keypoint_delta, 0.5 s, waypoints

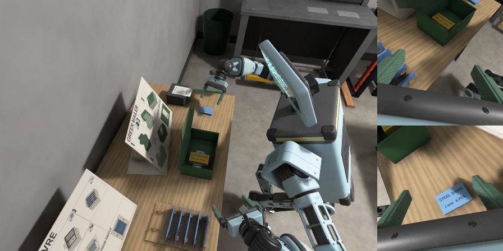R 145 881 965, -39 64 -66, -82 8 57, 101. L 168 799 318, -28 53 80, 94 0 33, 110. Base. Camera 1833, 2 76 65, 100 -2 0

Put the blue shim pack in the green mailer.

R480519556554492502520472434 L500500500 B500500500
